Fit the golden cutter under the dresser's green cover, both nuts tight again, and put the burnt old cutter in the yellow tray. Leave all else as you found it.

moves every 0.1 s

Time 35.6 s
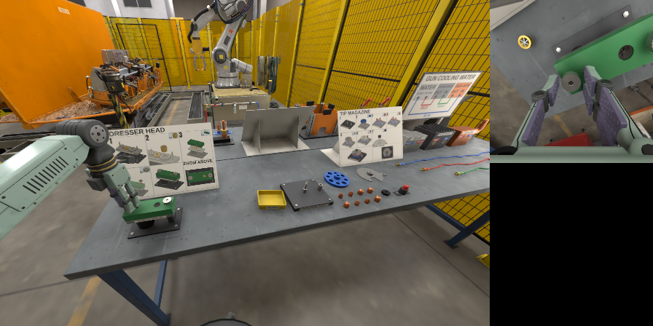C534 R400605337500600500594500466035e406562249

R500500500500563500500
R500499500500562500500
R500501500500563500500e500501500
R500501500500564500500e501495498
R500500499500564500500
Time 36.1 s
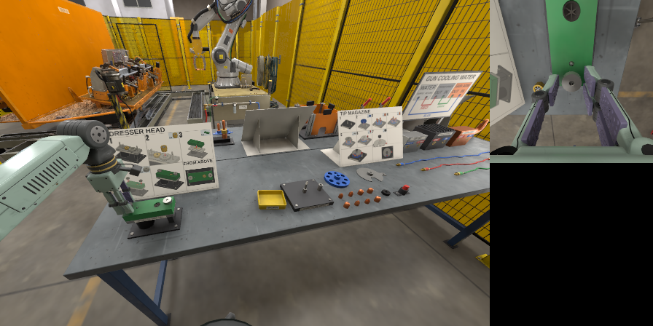C534 R400605337500600500511500401035e406561249

R500499500500560500484
R500500500500537500500
R500500501500514500500
R500500500
hold
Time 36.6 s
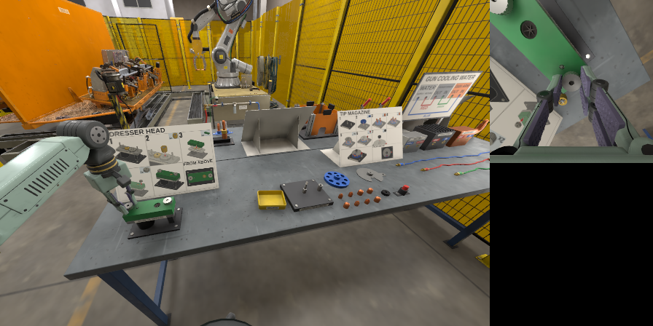C534 R400605337500600500455500411026e406564249

R500500500500500500500
R500500500500496500500
R500500500500475500500
R500500500500452500500
R500500500500440500500
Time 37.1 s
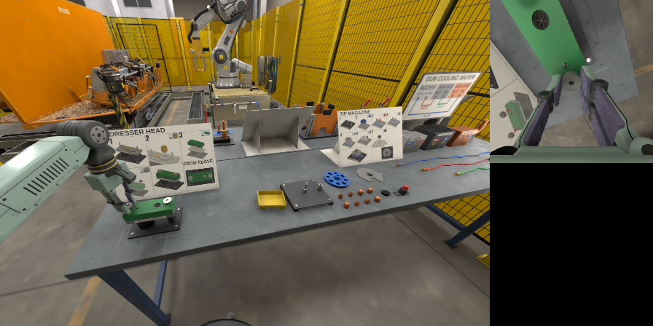C534 R400605337500600500487500401025e406562249

R500500500500437500500
R500500500500437500500e504486498
R500500500500437500500
R500500500500437500500
R500500500500437500500
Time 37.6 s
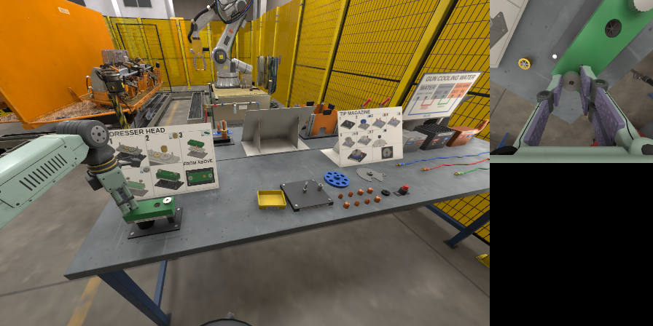C534 R400605337500600500584500445025e408555248

R500500500500438500500
R500500500500437500500e503492499
R501500500500437500500e501497499
R501500500500436500500
R501500500500437500500e500501499
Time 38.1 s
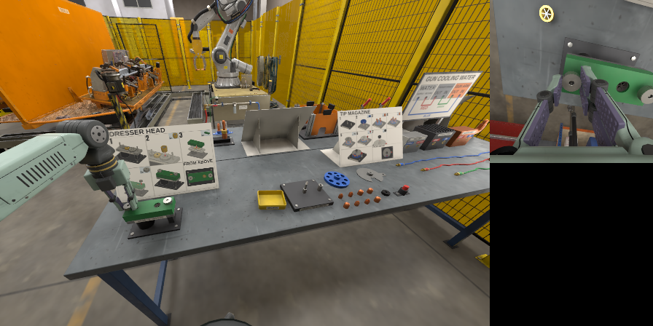C534 R400605337500600500586500551025e410551248

R501500500500437500500
R501500500500436500500e498505500
R501500500500436500500e499502499
R500500500500436500500
R500500500500438500500e500501500
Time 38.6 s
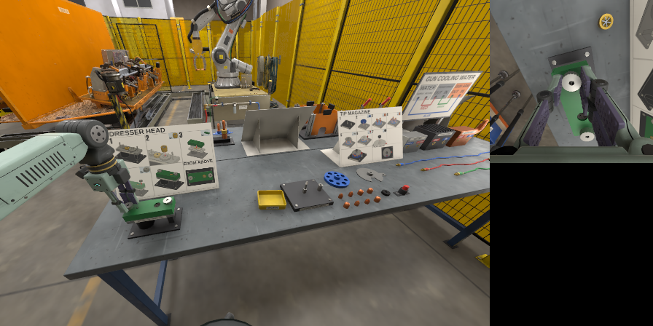C534 R400605337500600500492500600025e410551248

R500500501500436500500
R500500501500436500500e501498500
R500500501500436500500e500500499
R500500501500440500500
R500500501500462500500
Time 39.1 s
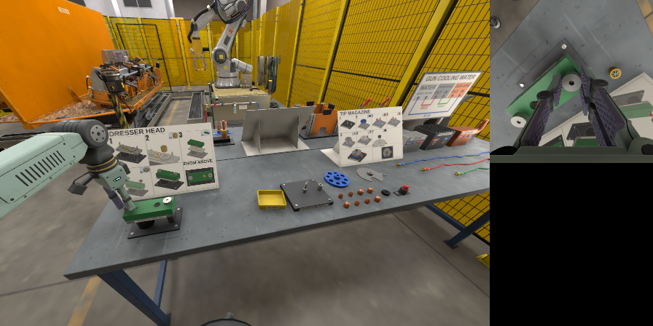C534 R400605337500600500407500538025e410550248

R500500501500484500500
hold
hold
R500500500501500500510
hold
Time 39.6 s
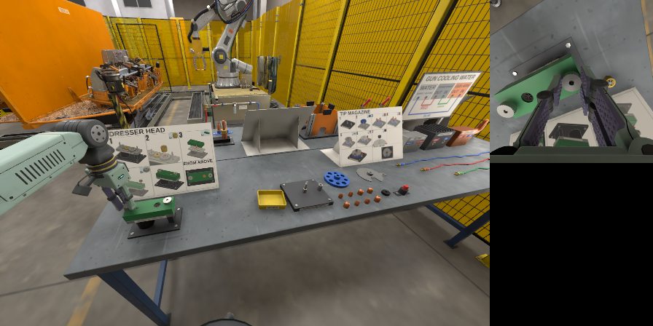C534 R400605337500600500403500524026e410549247

R500500500
hold
R500500500500504500500e498504501
R500500500500525501500e496509501
R500500500500548501500
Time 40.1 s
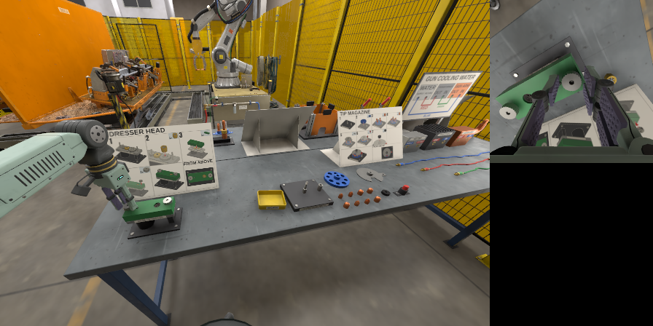C534 R400605337500600501407500535035e410551247

R500500500500562500500
R500500500499563500500
R500500500499563500500
R500500500500564500500
R500500500500563500500
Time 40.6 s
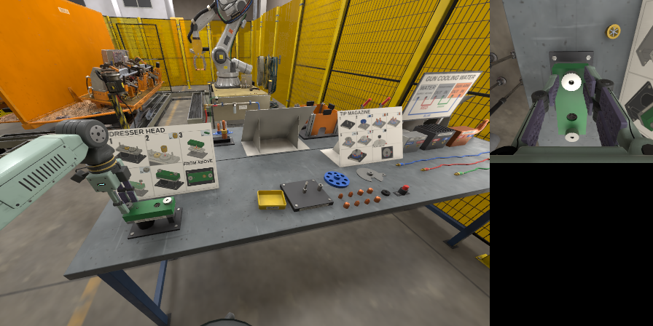C534 R400605337500600500490500600035e407557248

R500500500500563500500
R500500501500563500500
R500500500500564500500e499505501
R500501500500563500500e500500500
R500500500500564500500
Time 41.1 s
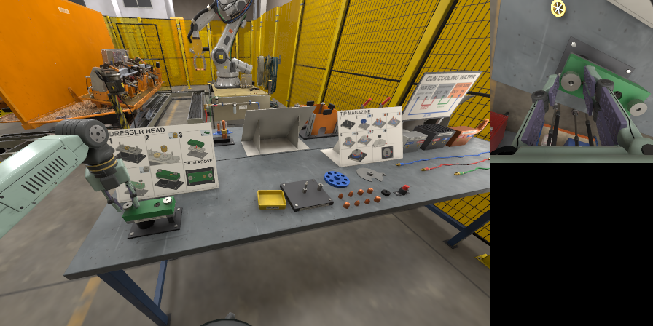C534 R400605337500600500586500552035e406561249

R500500500500562500500
R500500500500564500500e501497499
R500500500500564500500
R500500500500564500500
R500501500500563500500e499503499
